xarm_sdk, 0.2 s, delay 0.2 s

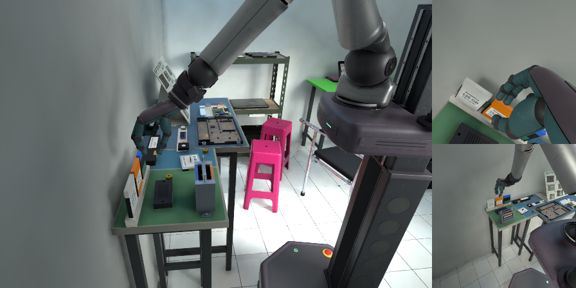R 616 171 177, 12 14 -98, 95 29 16, 22, tips 15 28 124, 24 65 125, 6 65 125, -10 40 66, -22 39 59. Base. Camera 390 733 502, 9 -88 -47, -99 -11 1
arm.set_servo_cartesian([615.9, 170.9, 176.8, 171.0, -5.7, 107.7])
arm.set_gripper_position(195)
arm.move_thumb(15.1, 28.2, 124.5)
arm.move_index(23.6, 65.1, 125.3)
arm.move_middle(6.5, 65.4, 125.1)
arm.move_ring(-9.7, 39.8, 66.3)
arm.move_little(-21.5, 39.0, 59.3)
base.move(0.0, 0.0, 0.0)

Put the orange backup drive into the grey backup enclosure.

arm.set_servo_cartesian([653.8, 140.3, 143.9, 162.3, -0.2, 102.0])
arm.set_gripper_position(194)
arm.move_thumb(15.0, 28.3, 124.5)
arm.move_index(23.8, 66.0, 125.5)
arm.move_middle(6.5, 64.9, 125.5)
arm.move_ring(-9.8, 39.7, 66.3)
arm.move_little(-21.4, 39.0, 59.1)
base.move(0.0, -0.1, 0.0)
